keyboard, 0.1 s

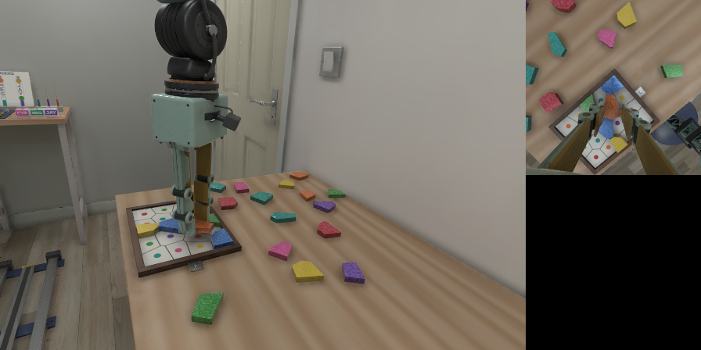R -117 298 501, 0 100 0, -35 0 -94, 40. Camera 356, 3 37 93, 100 -7 0

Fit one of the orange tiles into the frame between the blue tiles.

> f4 w1 x3
